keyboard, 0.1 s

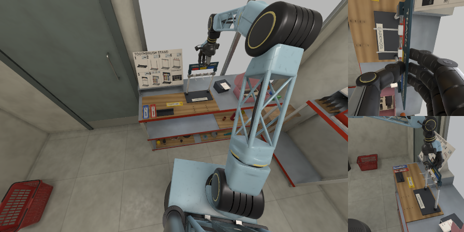R 235 506 851, -2 98 19, -15 -19 97, 0, tips 0 -12 175, 30 10 177, 0 10 177, -30 9 177. Base. Camera 843, 0 82 57, 100 0 0

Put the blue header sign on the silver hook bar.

> f3
